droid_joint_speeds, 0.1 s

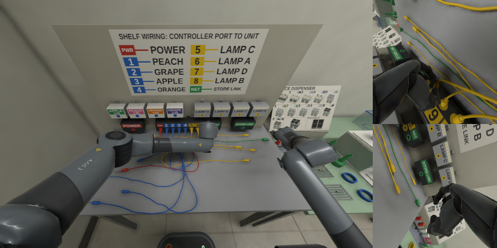R joints -21 42 8 129 9 -57 0, 481 -465 141, 26 -53 -81, 96 22 17, 16, tips 17 24 107, 26 68 109, 6 44 75, -13 41 67. L joints 68 14 -87 75 25 -52 -9, 640 -127 53, 73 35 -59, -11 91 40, 2, tips 17 -32 108, 25 -55 109, 6 -45 63, -14 -43 56. Torso joints 697. Base. Camera 132 -3 616, 71 -2 -70, -3 -100 0

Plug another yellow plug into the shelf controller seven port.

[0.01, 0.00, 0.00, -0.02, 0.01, 0.00, 0.00, 0.84, 0.000, 0.000, 0.000, 0.000, 0.000, 0.000, 0.000, 0.000, 0.000, 0.000, 0.000, 0.000, 0.04, -0.07, 0.01, -0.15, 0.07, 0.06, -0.06, 1.00, 0.000, 0.000, 0.000, 0.000, 0.000, 0.000, 0.000, 0.000, 0.000, 0.000, 0.000, 0.000, 0.000, 0.000, 0.000, 0.00]
